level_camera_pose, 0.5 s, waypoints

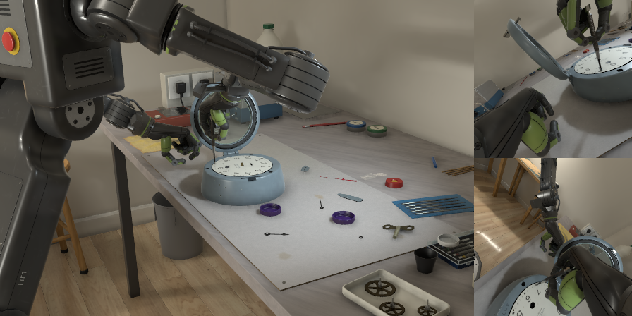R -74 430 1375, -2 99 11, -57 -10 81, 0, tips 17 35 106, 19 52 108, 7 45 63, -10 43 56, -22 41 51. L -151 529 1493, 36 93 -8, -88 31 -37, 3, tips 17 -34 107, 18 -60 107, 6 -43 74, -10 -40 66, -21 -39 59. Base. Camera 554, -1 33 94, 100 4 0
R482608594498599511443490581000t500500500i500500500m500500500r500500500l500500500 L462632623536593492412531463003t500500500i500500500m500500500r500500500l500500500 B500500500

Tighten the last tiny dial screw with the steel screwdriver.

R481609594t501513492i503488492l501500501 L462632623536593491412531463003m500500499
